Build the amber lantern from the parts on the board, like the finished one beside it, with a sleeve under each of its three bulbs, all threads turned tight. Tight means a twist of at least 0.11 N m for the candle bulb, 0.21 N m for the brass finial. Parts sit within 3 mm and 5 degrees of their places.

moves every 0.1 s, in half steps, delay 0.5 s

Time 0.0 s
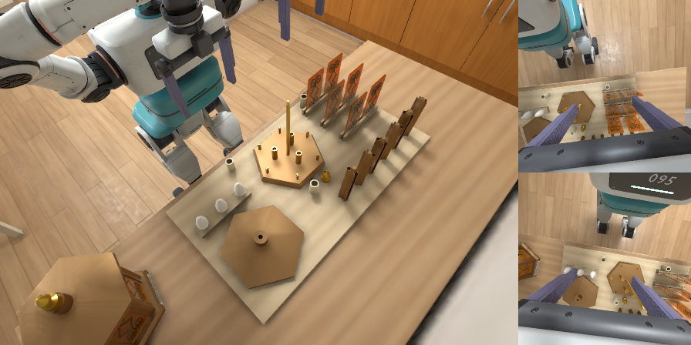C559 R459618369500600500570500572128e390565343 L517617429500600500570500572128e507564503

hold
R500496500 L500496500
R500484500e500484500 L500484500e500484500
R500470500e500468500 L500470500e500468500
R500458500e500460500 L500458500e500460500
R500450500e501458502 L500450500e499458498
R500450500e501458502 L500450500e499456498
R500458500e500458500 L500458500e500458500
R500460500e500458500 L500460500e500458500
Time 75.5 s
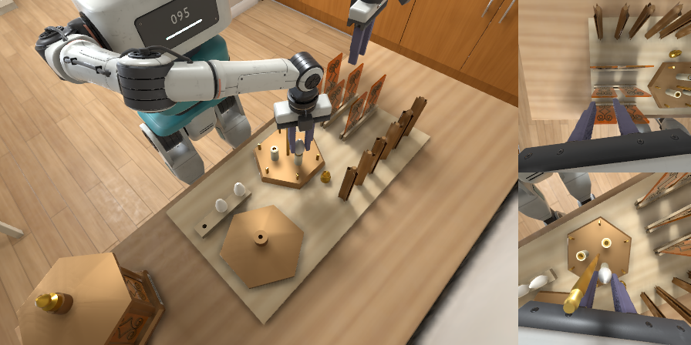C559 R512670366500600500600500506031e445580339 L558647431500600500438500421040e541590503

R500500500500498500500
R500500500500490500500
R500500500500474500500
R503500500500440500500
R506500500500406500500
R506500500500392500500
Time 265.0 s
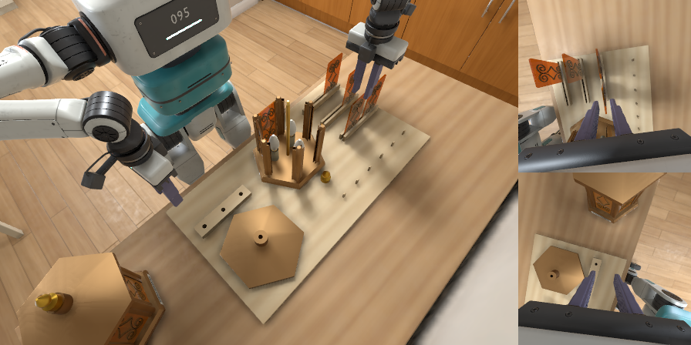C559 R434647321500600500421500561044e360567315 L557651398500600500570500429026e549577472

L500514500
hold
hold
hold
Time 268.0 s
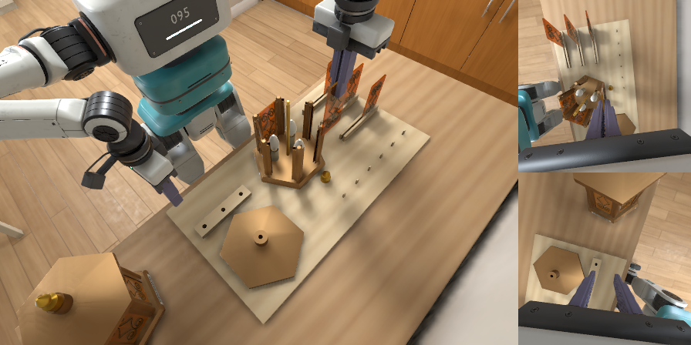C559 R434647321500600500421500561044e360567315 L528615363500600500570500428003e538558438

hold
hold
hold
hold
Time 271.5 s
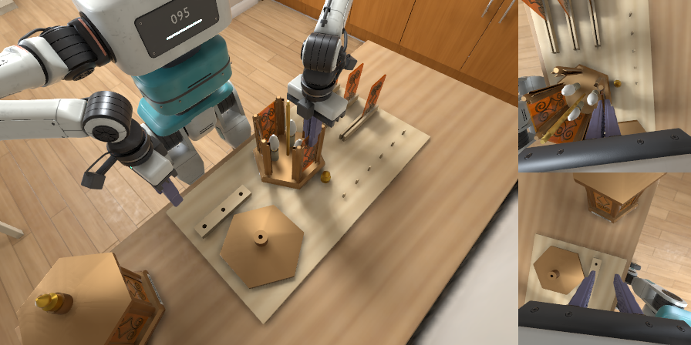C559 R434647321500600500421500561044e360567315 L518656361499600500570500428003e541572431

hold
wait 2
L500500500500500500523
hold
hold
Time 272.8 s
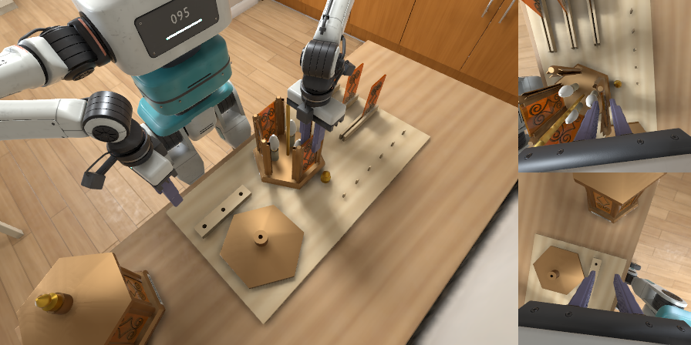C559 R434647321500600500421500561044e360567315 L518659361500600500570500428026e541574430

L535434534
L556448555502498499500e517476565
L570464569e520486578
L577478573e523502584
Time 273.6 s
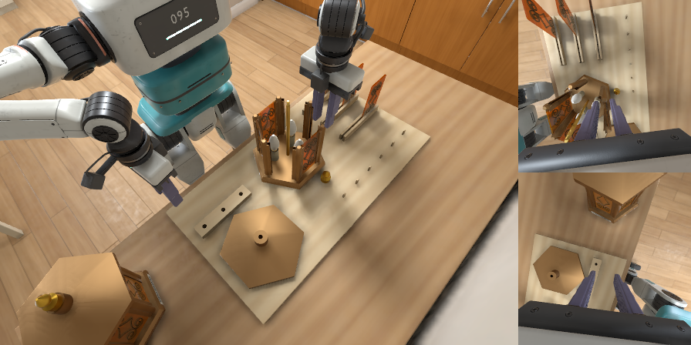C559 R434647321500600500421500561044e360567315 L528643370500600499570499429026e543568441

L580512573
L580518573
L576522572e497524558
L570530569e495522549
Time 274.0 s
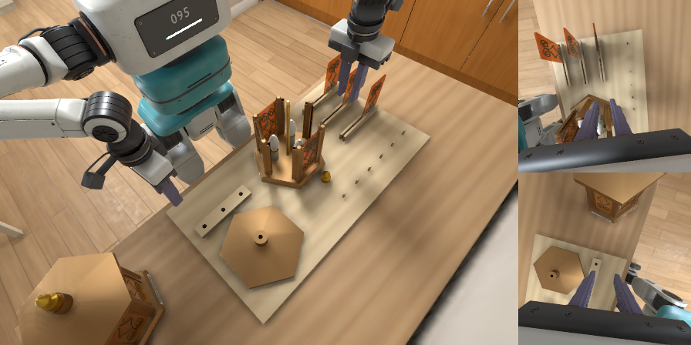C559 R434647321500600500421500561044e360567315 L545640387500600499570500429026e547569460

L559534555e496522538
L537532534e499516520
L517524514
L504512505
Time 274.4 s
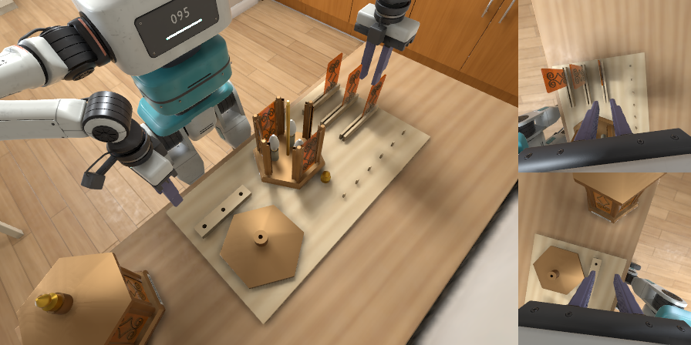C559 R434647321500600500421500561044e360567315 L563643404500600500570500429026e548575476

hold
L500500500
hold
hold
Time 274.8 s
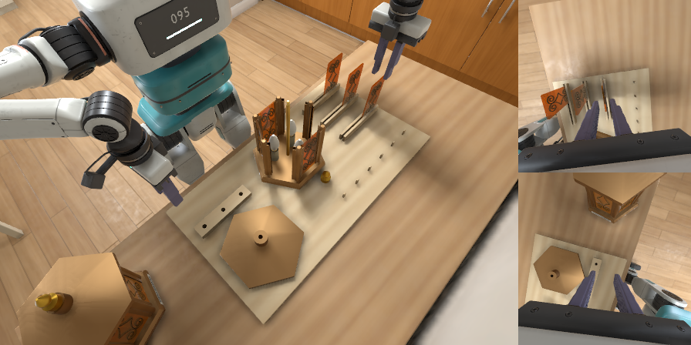C559 R434647321500600500421500561044e360567315 L574650414500600500570500429026e547580485

L500514500
L500530500
L500546500
L500556500
L498546501
L500528500
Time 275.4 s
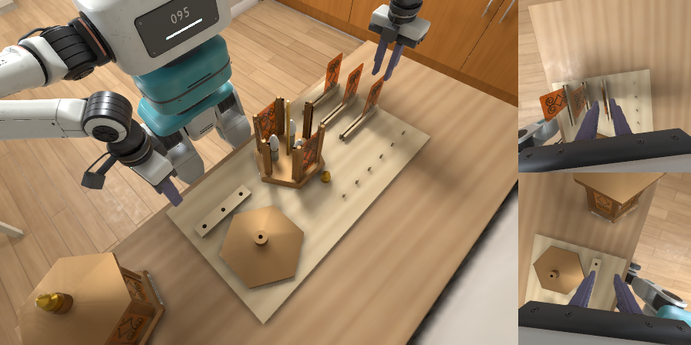C559 R434647321500600500421500561044e360567315 L574651415500600500570500429026e547580485

L500512500
hold
hold
hold
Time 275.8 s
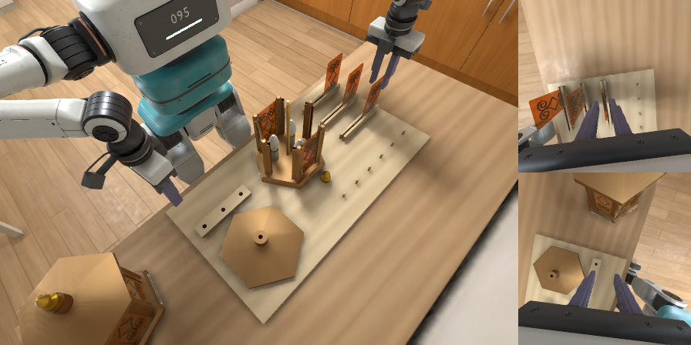C559 R434647321500600500421500561044e360567315 L574661415500600500570500429026e548583485

L499500498500500500474
hold
L500500500
hold
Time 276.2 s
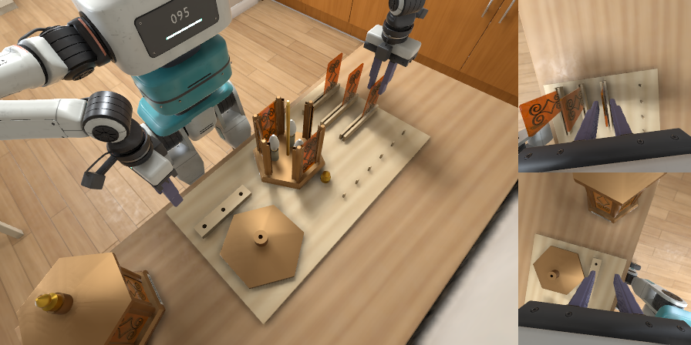C559 R434647321500600500421500561044e360567315 L574665415500600500570500429026e548584484

hold
hold
L500488500
L500468500
L499442498e495478504
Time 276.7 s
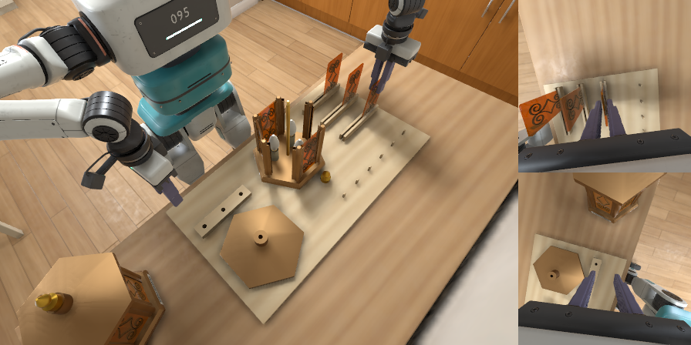C559 R434647321500600500421500561044e360567315 L574665415500600500570500429004e548584484

L496420495500498500500
L481412485500488500500
L457416472500474500500
L439422460501466502500
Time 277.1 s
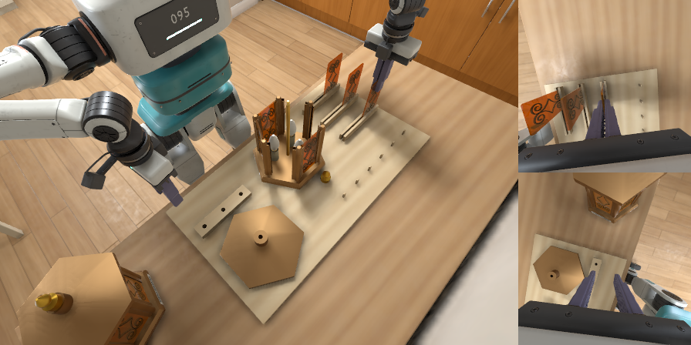C559 R434647321500600500421500561044e360567315 L574663415500600500570500429003e548584485

L431428454501460502500e497458466
L427434450500456500500e494454460
L423438448500454500500e492454457
L421442446498452501500e490456453
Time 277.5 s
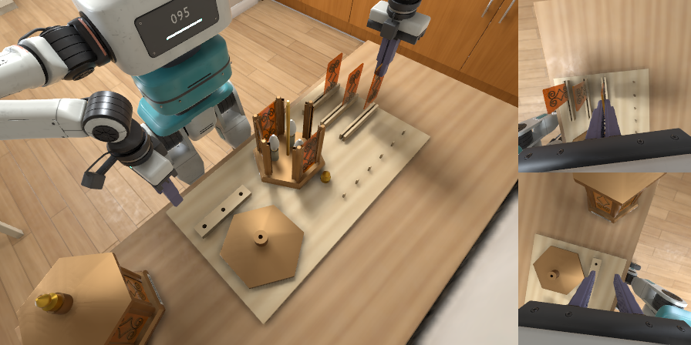C559 R434647321500600500421500561044e360567315 L571646413500600500575500434003e547579485

L420444445498452501500e487454448
L417448445498452501500e483454444
L417452445500450500500e477452440
L423464448501452502500e474456443
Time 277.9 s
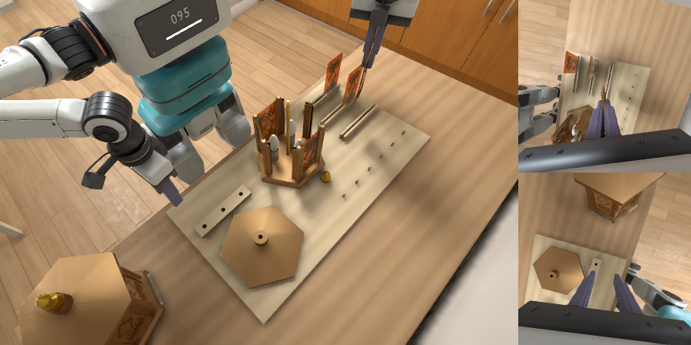C559 R434647321500600500421500561044e360567315 L555630402501600500592500461003e547571477

L432482453498458501500e475466450
L453500467498470501500
L476514484498484501500
L492518497
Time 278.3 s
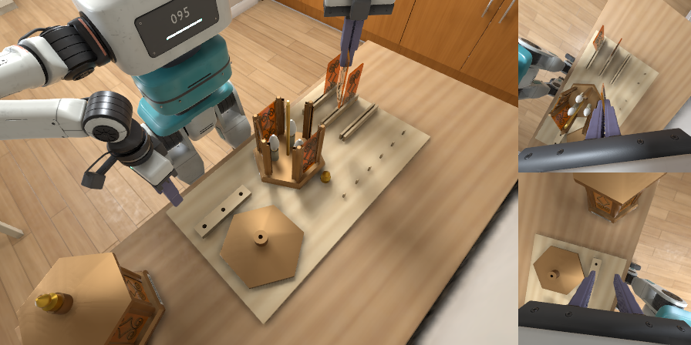C559 R434647321500600500421500561044e360567315 L537618390501600500600499497003e544560466

hold
hold
hold
hold
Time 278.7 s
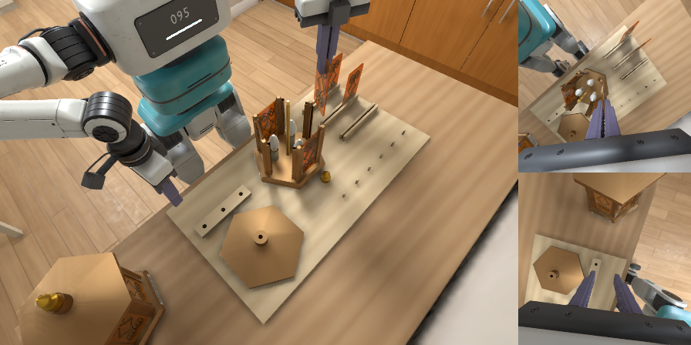C559 R433647321500600500421500561044e360567315 L524615381500600500597500524003e539552454

L502500499
hold
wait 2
L500502500
L499506498
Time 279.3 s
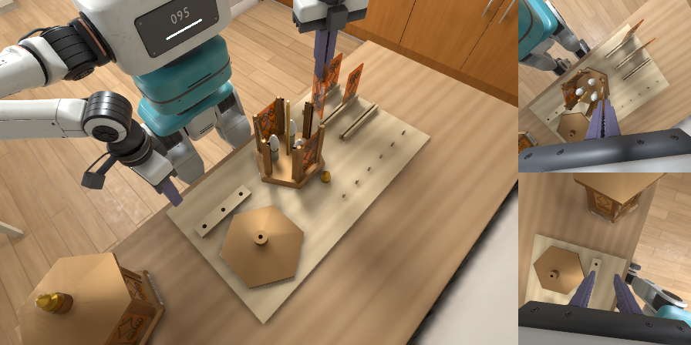C559 R434647321500600500421500561044e360567315 L524617380500600500597500525003e539553454

L500508500
L500510500
L500510500
L500510500
L500510500
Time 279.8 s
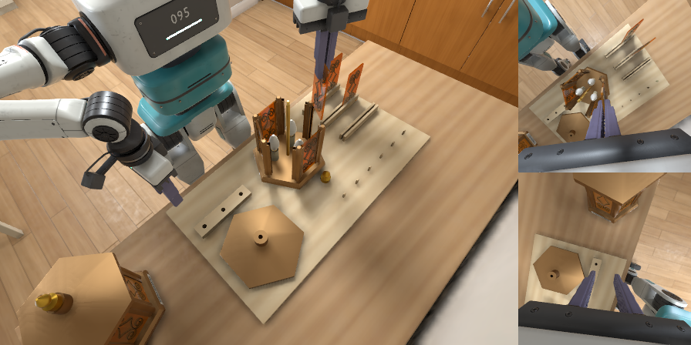C559 R434647321500600500421500561044e360567315 L524617380500600500597500525003e539553454

L500508500
L500508500
L500510500
L500510500
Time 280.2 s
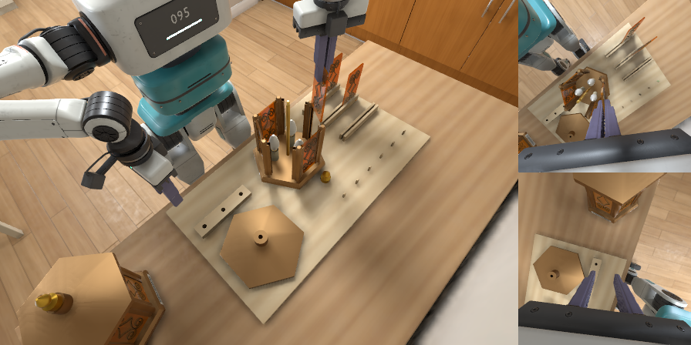C559 R434647321500600500421500561044e360567315 L524620380500600500597500525003e540554454

L500508500
L500506500
L500504500
hold
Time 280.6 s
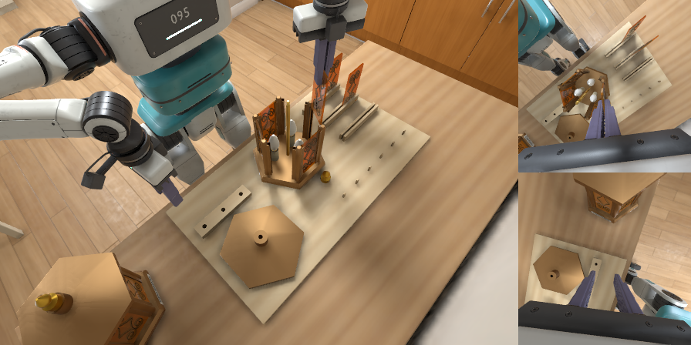C559 R434647321500600500421500561044e360567315 L524622380500600500597500525003e540555454

hold
hold
L500514500
L500532500e503506497
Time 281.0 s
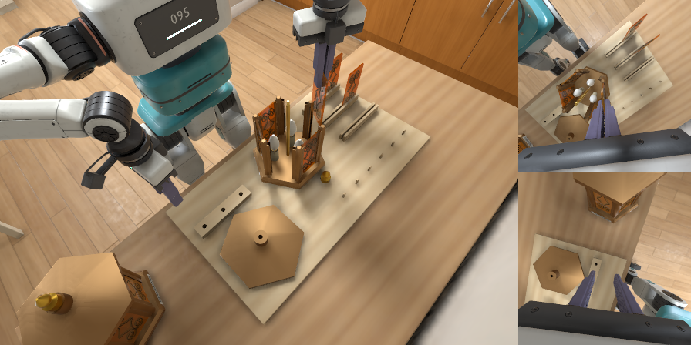C559 R434647321500600500421500561044e360567315 L524624380500600500597500525003e541556454

L500554500e506512495
L500570500e510522494
L498580501e513530491
L500580500e512530489
L500574500e509526486
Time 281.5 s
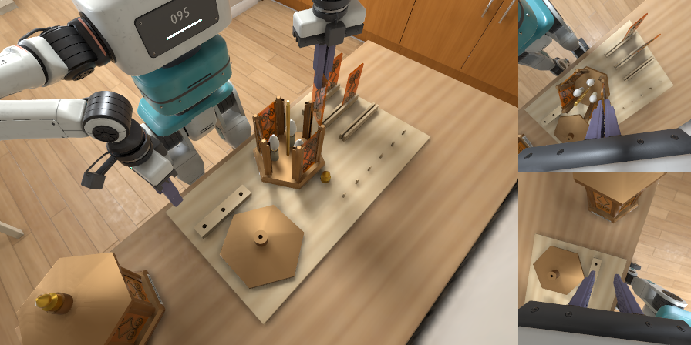C559 R434647321500600500421500561044e360567315 L524625380500600500597500525003e541556453

L500566500e508524488
L500554500
L500542500
L500526500
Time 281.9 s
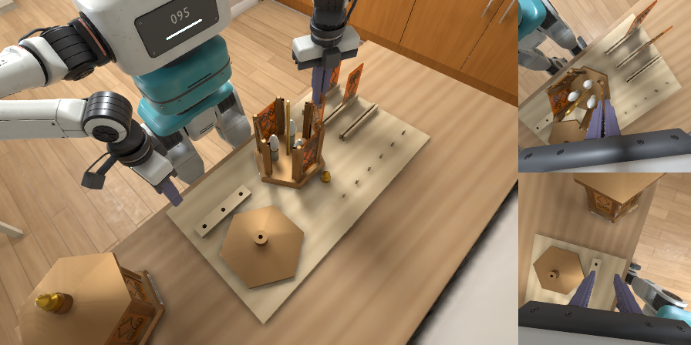C559 R434647321500600500421500561044e360567315 L524640380500600500597500525003e543561452

L500514500
L500506500
hold
hold
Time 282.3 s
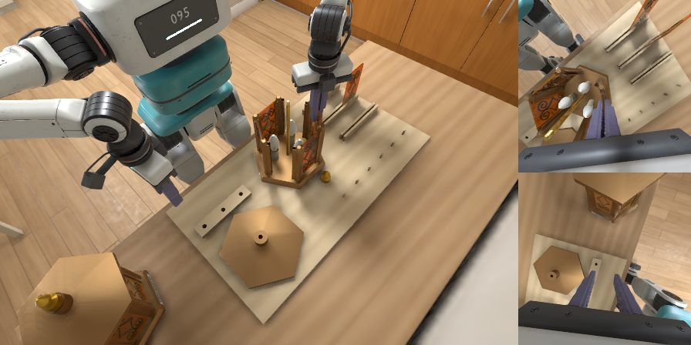C559 R434647321500600500421500561044e360567315 L524655380500600500597500525003e545567449

L500502500500500500523
hold
hold
hold
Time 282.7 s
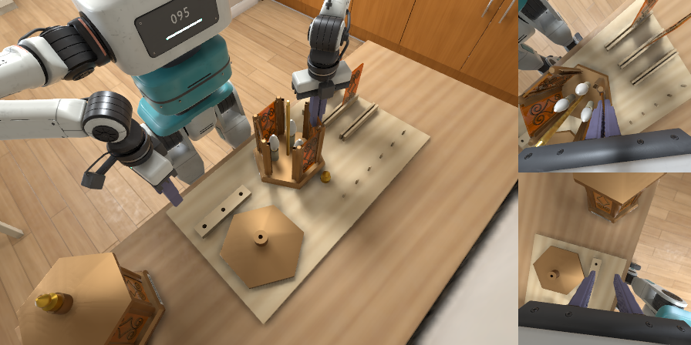C559 R434647321500600500421500561044e360567315 L524659380500600500597500525003e545568448

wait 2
L500488500
L500470500
L501452504500502500500
L503438513500504500500e494474524
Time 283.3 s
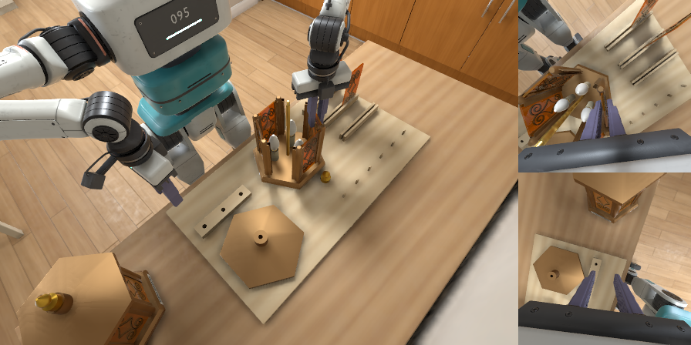C559 R434647321500600500421500561044e360567315 L524659380500600500597500525024e545569448

L512442535500516500500e498478547
L530456564500534500500e508498576
L545472585500546500500e512516599
L556484589500552500500e509528601
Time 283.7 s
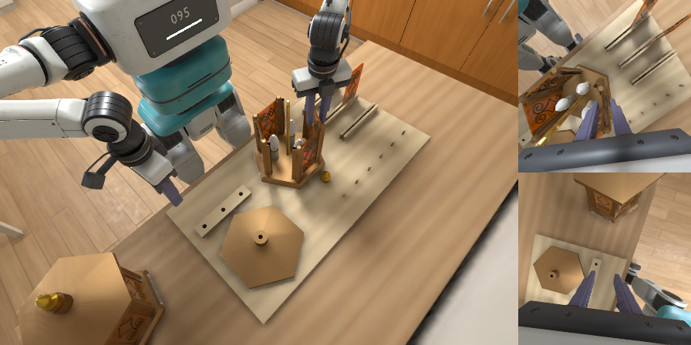C559 R434647321500600500421500561044e360567315 L524656380500600500597500525026e545568449

L564494585503554500500e505538600
L569500583503554500500e498544589
L574506582502554499500e491544584
L577512579502554499500e488544577
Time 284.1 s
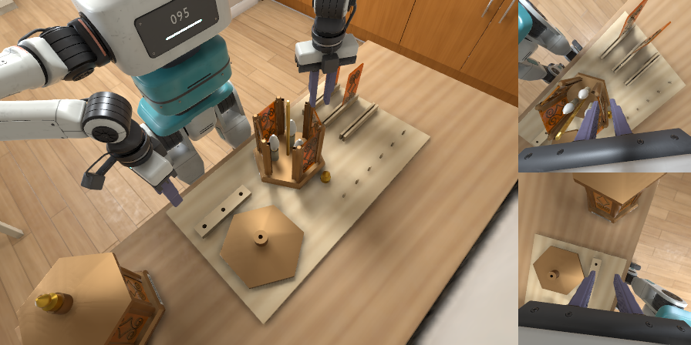C559 R433647320500600500421500561044e360567315 L527644388500600500599500511026e545564460

L573520574502552499500e486544566
L566530570502548499500
L550534557502536499500
L529530533502520499500
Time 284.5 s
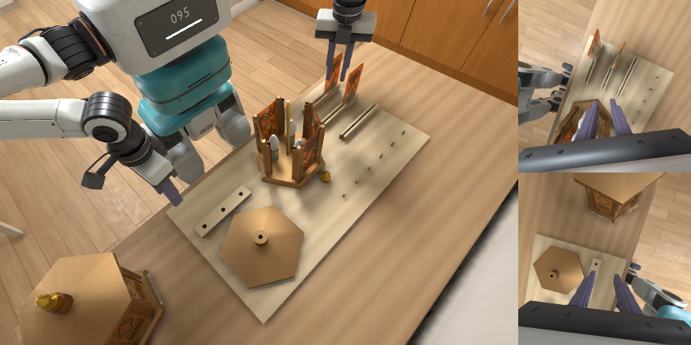C559 R434647321500600500421500561044e360567315 L540642407499600499596501471026e546572483

L512522514502510499500
hold
hold
hold
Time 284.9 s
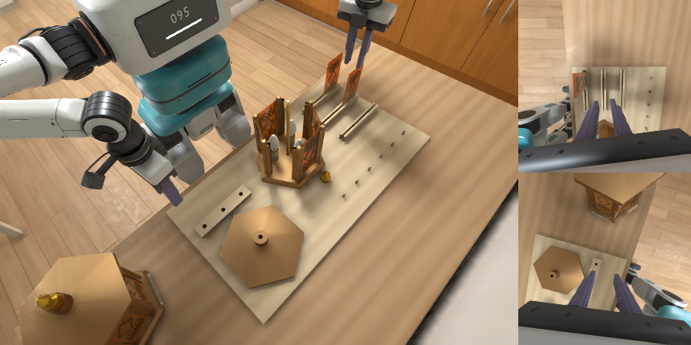C559 R434647321500600500421500561044e360567315 L556646424499600499577500436026e542583499

hold
hold
L500514500
L500530500
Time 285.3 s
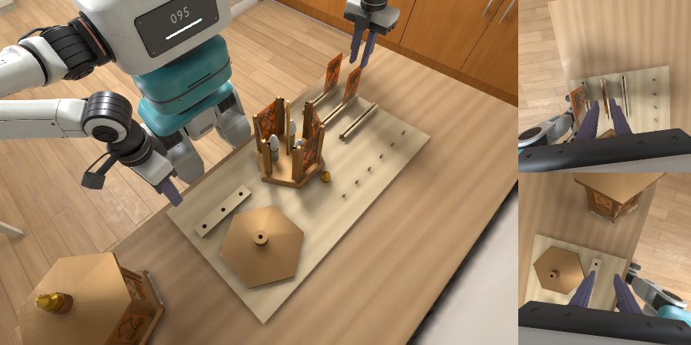C559 R434647321500600500421500561044e360567315 L560651429499600500570500429026e541586502

L498548501
L500556500
L500544500
L500528500
L500514500
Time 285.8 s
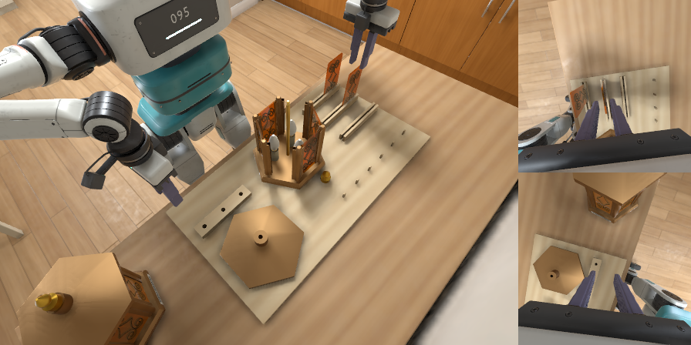C559 R434647321500600500421500561044e360567315 L560652429500600500570500429026e541586502

hold
hold
L500500500500500500474
hold
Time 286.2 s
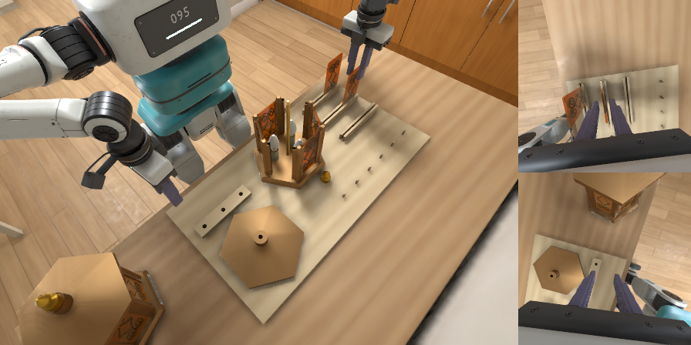C559 R434647321500600500421500561044e360567315 L560663429499600500570501429026e542588502

hold
hold
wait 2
L500496500
L500478500
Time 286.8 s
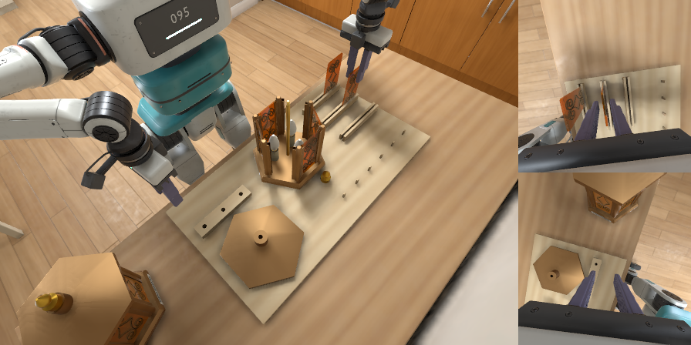C559 R434647321500600500421500561044e360567315 L560665429500600500570500429026e542588502

L500456500
L497432497500502497500
L491414492500506500500
L469412479500518500500
L447418464500532500500
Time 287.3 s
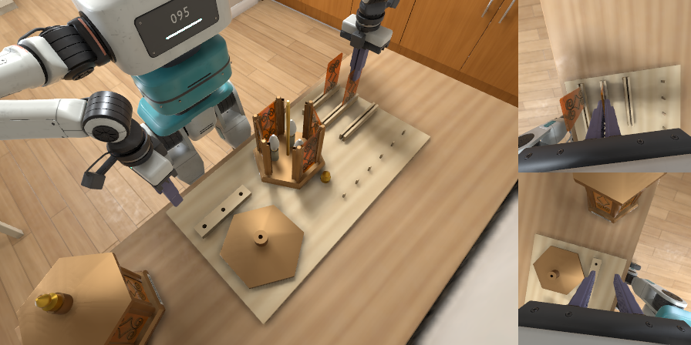C559 R434647321500600500421500561044e360567315 L559664429499600500570500429003e542588502

L434426454500540500500
L428432451501542502500
L424436449501544502500e508446445
L423440448500546500500e503440442
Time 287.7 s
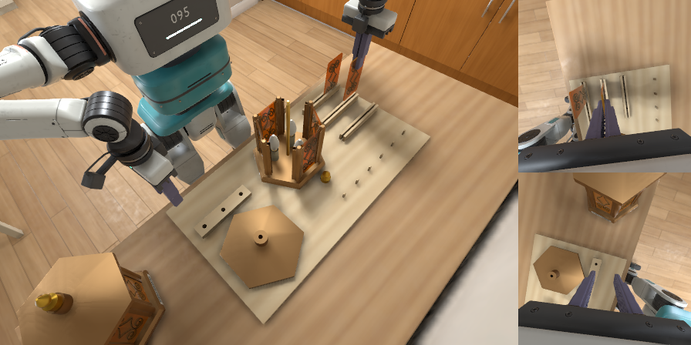C559 R434647321500600500421500561044e360567315 L559650428500600500569500427003e541586502

L420442445498548501500
L419446443498548501500
L419452443500548500500
L417458445498548501500e488454425
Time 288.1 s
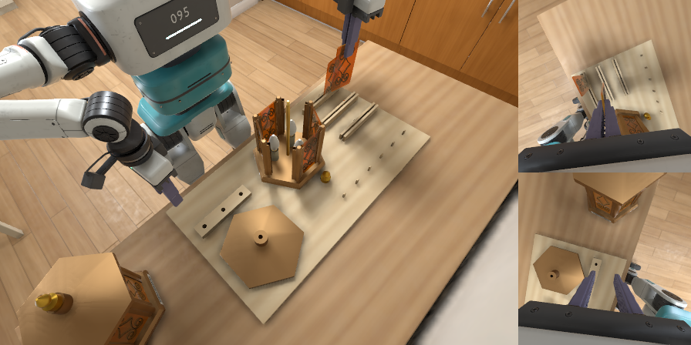C559 R434647321500600500421500561044e360567315 L545633419500600500546500411003e544578493

L425474451500544503500e487462434
L440490459498536501500e488476444
L465508475498522501500
L486518491
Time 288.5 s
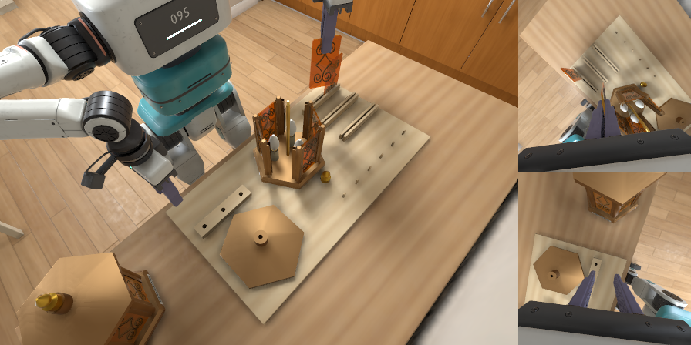C559 R434647321500600500421500561044e360567315 L527620407501600500510500401003e545566479

L497514497498502501500
hold
hold
hold
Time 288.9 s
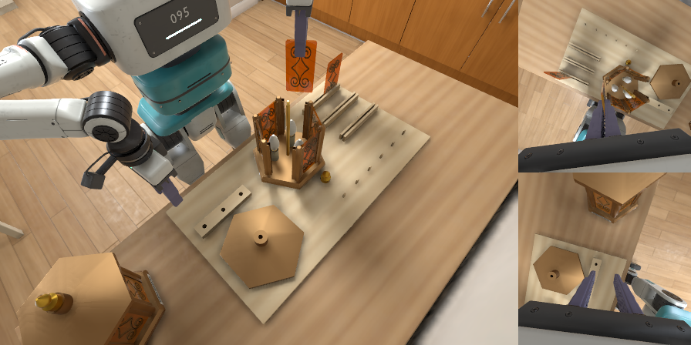C559 R434647321500600500421500561044e360567315 L511614396500600500477500403003e542557463

hold
L500502500
L500506500
L501510502
